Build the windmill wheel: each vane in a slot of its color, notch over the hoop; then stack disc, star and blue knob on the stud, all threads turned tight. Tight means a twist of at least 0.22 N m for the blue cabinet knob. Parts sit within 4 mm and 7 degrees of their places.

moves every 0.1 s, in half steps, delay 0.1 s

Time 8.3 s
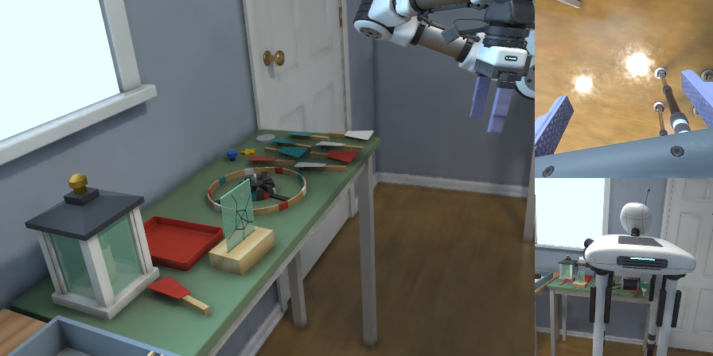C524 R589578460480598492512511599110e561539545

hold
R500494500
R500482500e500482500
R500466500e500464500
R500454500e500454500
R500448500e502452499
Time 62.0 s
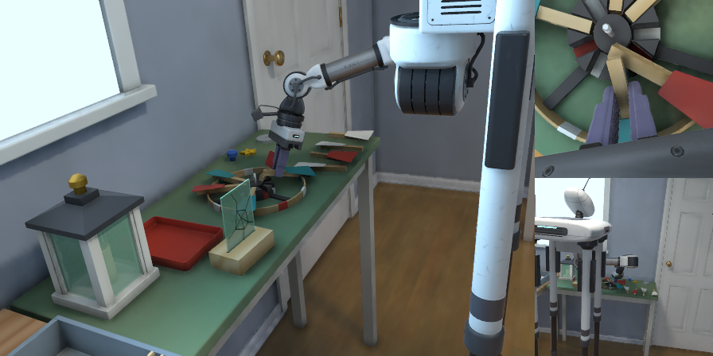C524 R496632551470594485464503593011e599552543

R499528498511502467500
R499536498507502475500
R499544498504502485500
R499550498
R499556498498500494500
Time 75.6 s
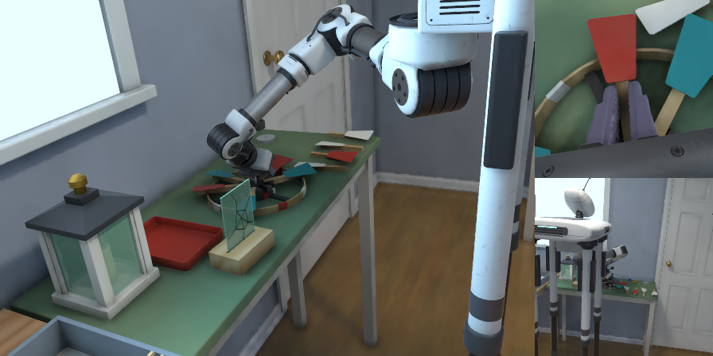C524 R490634561536565567588501452011e541546545

hold
hold
R500504500502500499513
hold
R500506500500500500500
hold
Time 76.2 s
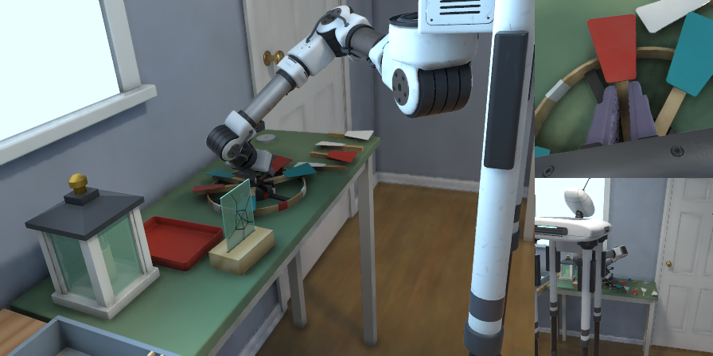C524 R490634561536565567588502452014e541546545

hold
hold
R498492494
R495482489
R494472492498496501500
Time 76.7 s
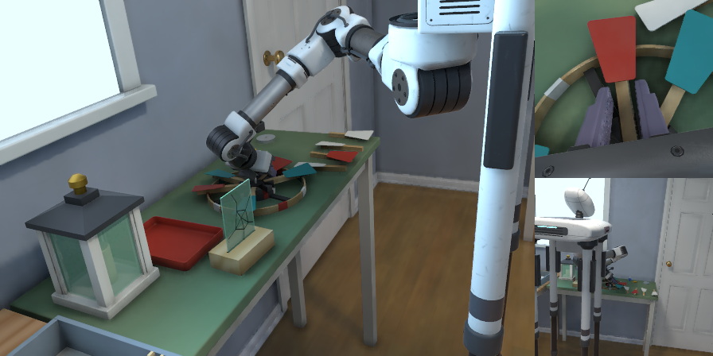C524 R490634560536565567588501452024e541546545

R499464506494488502500
R508466524491480504500
R519474543489472505500
R527482555488468504500
R533486560488466504500
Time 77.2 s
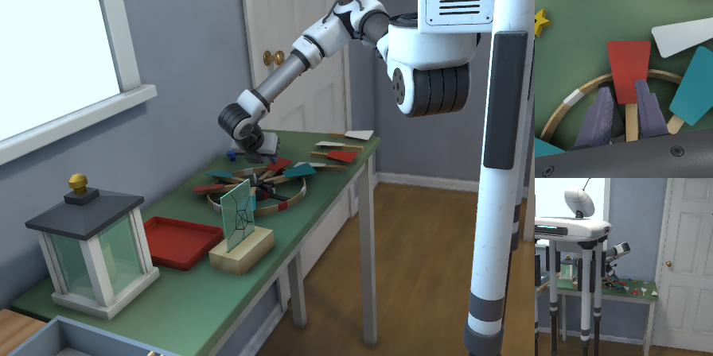C524 R492626566522570567595501468024e551537546

R540488562490466503500e616492503
R545490566493466500500e616498497
R549492568496464501500e607490487
R551492567497464502500e610502482
R554492567496464501500e607506477
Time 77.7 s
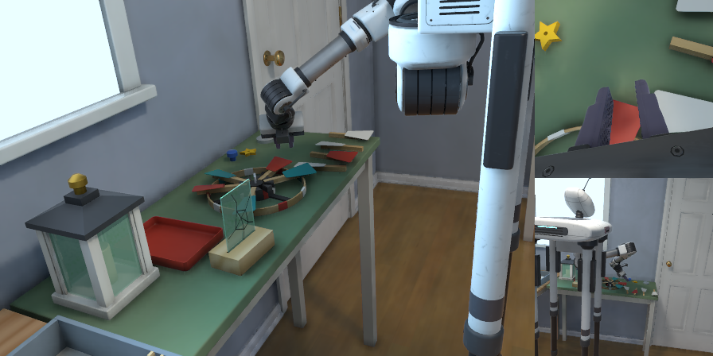C524 R504623584499576566600501500024e579533545

R555494569497464500500e591494472
R554492567498464501500e579498470
R555492566497466500500e577508469
R555494566497464500500e561500471
R554494565497464500500e546496474
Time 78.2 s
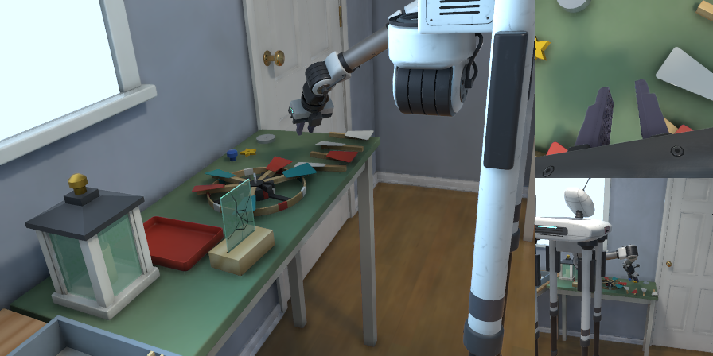C524 R519621602479578559595501533024e604533537

R553494563499464498500e539502479
R552498559499466498500
R553500556499468498500
R552502551502468499500e531542492
R552510544502466499500e544584493
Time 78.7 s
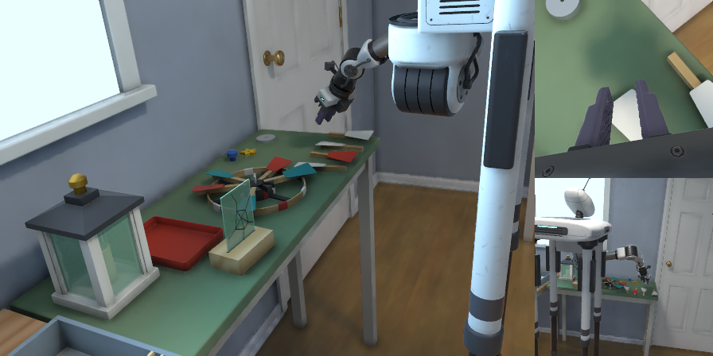C524 R534620618463579548580500560024e612533533

R557518538499464498500
R558524532500464500500
R553528526502466499500
R547528518502472499500
R534520513502480499500
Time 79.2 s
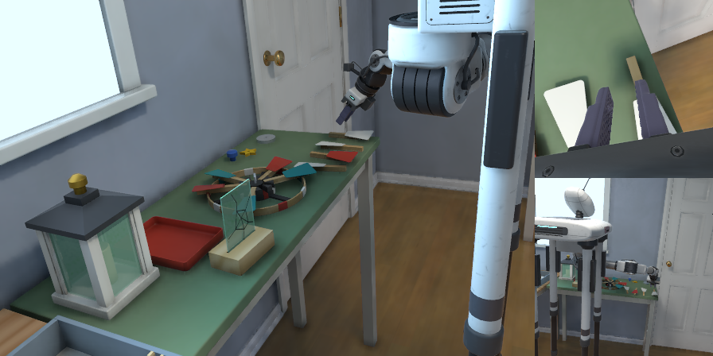C524 R549626627450580534557500582024e621557530

R523514508502486499500
R510508503
R503502500500498500500
hold
hold
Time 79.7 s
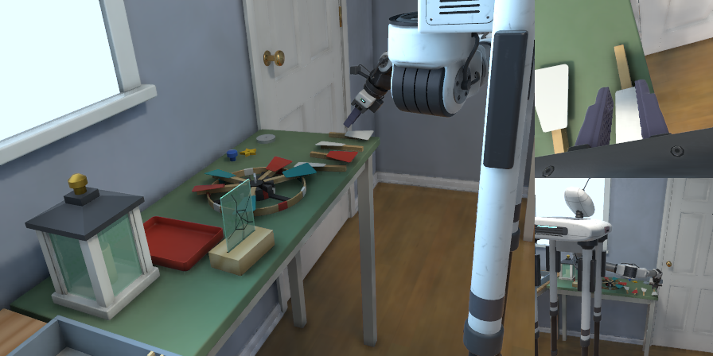C524 R553629628448580530550500587024e621564530

R492512506
R483524510
R475536513
R474542516
R478534514
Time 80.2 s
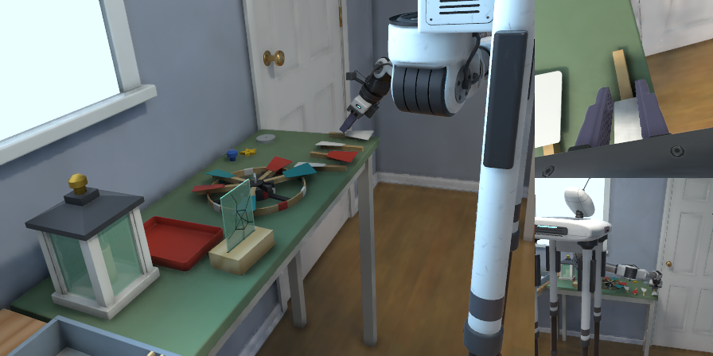C524 R549635631448580530550500587024e617567532

R484524509
hold
R497504500
hold
hold
R500500500500500500476
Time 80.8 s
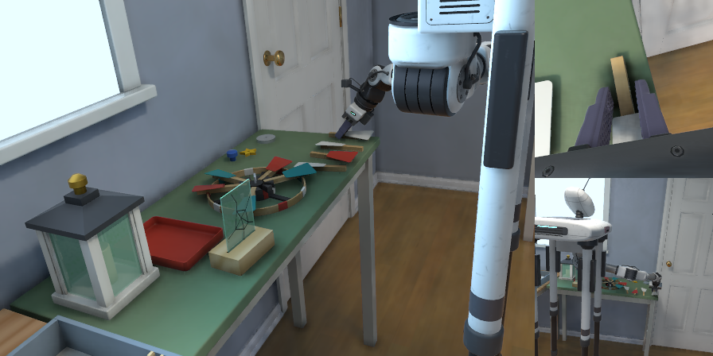C524 R547639632448580530550500587024e613570535

hold
hold
hold
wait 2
R500498500
R500484500
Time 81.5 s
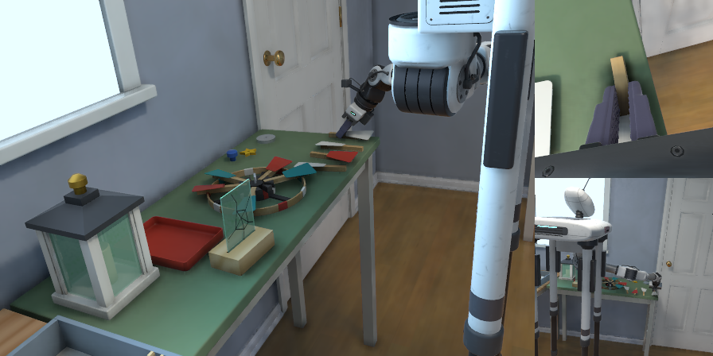C524 R547639632448580530550500587011e613570535

R498468497
R488452479500498500500
R476446456500496500500
R462460431500496500500
R453478411499494498500
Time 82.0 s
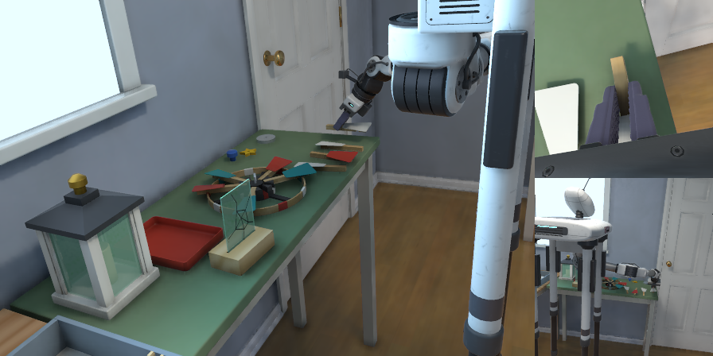C524 R544630628447580530549500587011e617563533

R447490403497494500500
R447496403498494501500
R447498403498492501500
R445500404500492500500
R445500404500494500500
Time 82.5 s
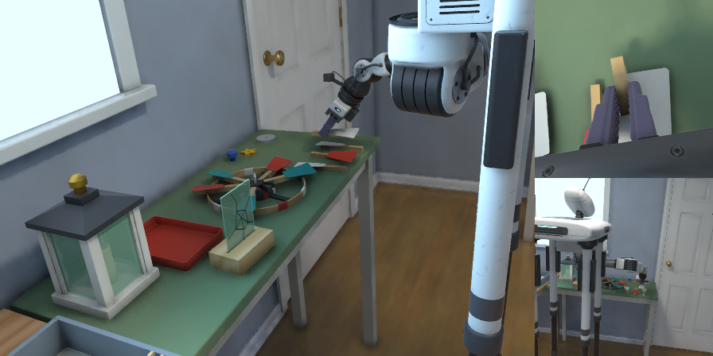C524 R530627602446580527544500590011e624551528

R447500403498494501500
R447500403497492500500
R447500403499492498500
R447500403500494500500
R447500403498494501500
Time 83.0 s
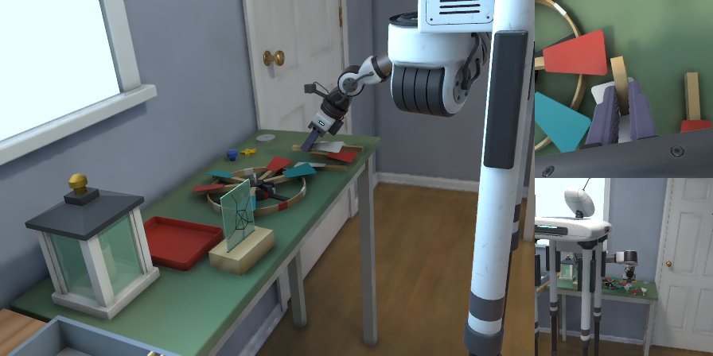C524 R515627576445580523538499592011e620538529

R445500404498494501500
R447502405500494500500
R451508412500494500500
R457510420499494498500
R468510442
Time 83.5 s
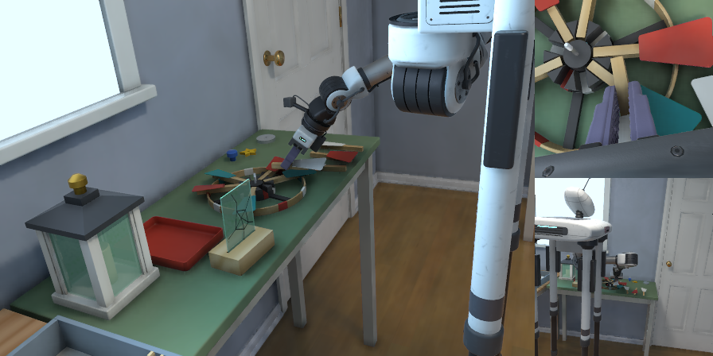C524 R501627551443580520533500594011e617545532

R479508464498498501500
R490504483
R497502492
hold
hold
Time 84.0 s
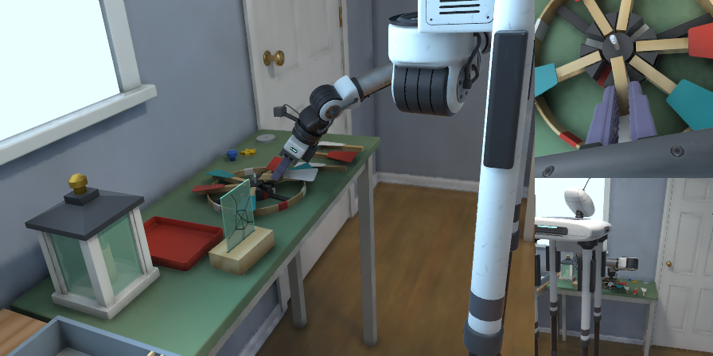C524 R495629541443580519532500595011e614552535

R501508502
R501516502502502499500
R501522502
R502522499
R502520499
